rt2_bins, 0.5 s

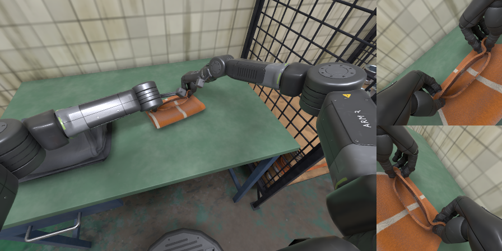R 666 -171 858, 10 9 -99, 77 63 14, 0, tips 16 42 124, 22 56 127, 3 55 125, -13 47 122, -27 49 109. L 607 -15 856, 14 1 -99, -99 -3 -14, 3, tips 16 -46 124, 21 -65 125, 4 -63 125, -13 -58 122, -28 -60 109. Base. Head -14 46. Camera 109 -21 1335, 62 -17 -77, -25 -97 2

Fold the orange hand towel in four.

0 128 128 128 128 128 128 149 123 78 146 130 165 136 128 152 133 128 149 128 127 147 128 128 128 128 128 128 128 151 123 178 146 128 104 134 128 108 132 128 116 128 128 115 128 128 128 128 128 128
